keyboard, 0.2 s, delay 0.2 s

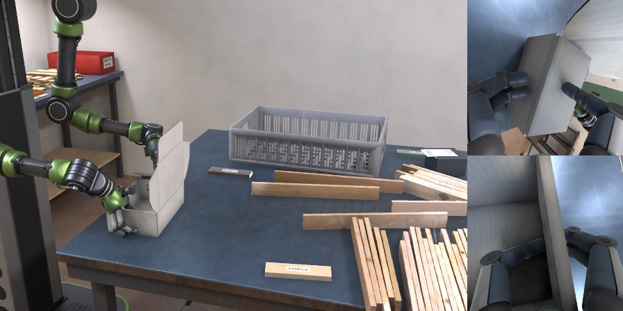R -290 713 1304, 53 81 -25, -29 -11 -95, 3, tips 0 -5 123, 12 15 128, -12 15 127. L -240 640 1535, 25 64 -73, 8 -76 -64, 46, tips 0 32 130, 12 -31 131, -12 -30 130. Base. Camera 717, 0 34 94, 100 1 0

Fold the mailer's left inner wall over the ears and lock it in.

R> x3 L> middle 0 -1 1
